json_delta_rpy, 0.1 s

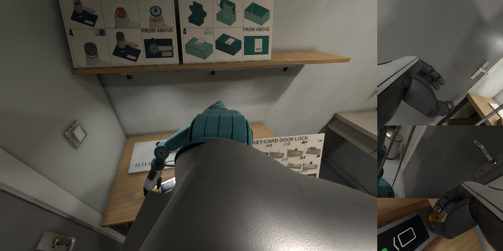R 266 -297 910, -1 -1 -100, 37 93 -1, 17, tips 15 31 124, 25 64 125, 7 62 125. L 117 267 950, 34 -92 -18, -94 -35 -1, 38, tips 15 -20 124, 21 -74 125, 4 -74 125. Base. Head -76 40. Camera 43 -82 1555, 19 -74 -65, -97 -25 0

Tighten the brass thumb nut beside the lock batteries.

{"right": {"position": {"x": -0.4, "y": 1.7, "z": 0.1}, "rotation": {"roll": 0.0, "pitch": -0.2, "yaw": -8.1}, "grip": 0.02}}
